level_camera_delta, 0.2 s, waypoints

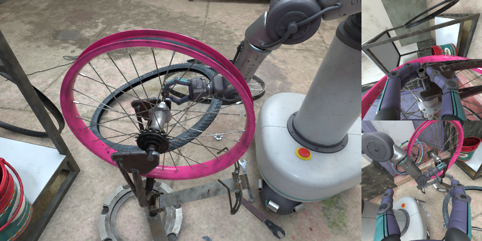R 161 203 667, -30 47 -83, -87 22 44, 83, tips 0 -50 96, 8 49 97, -8 49 97. L -39 406 486, -99 10 -1, 10 94 -33, 10, tips 0 12 96, 8 -7 95, -8 -11 96. Camera 877, -1 73 69, 100 1 0

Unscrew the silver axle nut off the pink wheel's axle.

R500500500 L500499502500500500505t500502500i500496501m500497501
